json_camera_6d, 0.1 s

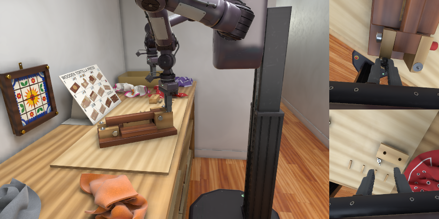R -71 -211 1468, 4 95 32, -32 -29 90, 38. L 17 -8 1044, 3 94 33, -38 -29 88, 13. Base. Camera 1279, -4 -95 -32
{"right": {"position": [-0.071, -0.211, 1.468], "rotation": [-0.947, 0.140, -0.288, -0.317, -0.289, 0.903], "gripper": 0.038}, "left": {"position": [0.017, -0.008, 1.044], "rotation": [-0.925, 0.154, -0.348, -0.379, -0.290, 0.879], "gripper": 0.013}, "base": [0.000, 0.000, 0.000]}

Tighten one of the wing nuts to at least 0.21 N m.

{"right": {"position": [-0.070, -0.211, 1.468], "rotation": [-0.948, 0.139, -0.288, -0.317, -0.291, 0.903], "gripper": 0.038}, "left": {"position": [0.018, -0.007, 1.043], "rotation": [-0.928, 0.161, -0.337, -0.371, -0.283, 0.884], "gripper": 0.031}, "base": [0.000, 0.000, 0.000]}
